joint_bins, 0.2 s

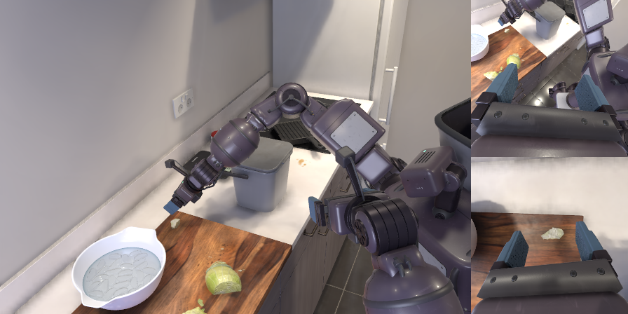R joints -37 141 21 89 -102 30 83, 711 -550 136, 57 -37 -74, -55 -84 -1, 78. L joints 93 55 -14 110 -53 76 -6, 477 74 499, -14 -89 -43, -99 14 2, 94. Torso joints 186. Camera 833 623 981, -24 -83 -51, -95 31 -5

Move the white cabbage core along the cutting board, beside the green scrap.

108 127 145 120 121 129 130 212 128 128 128 127 128 128 127 255 128
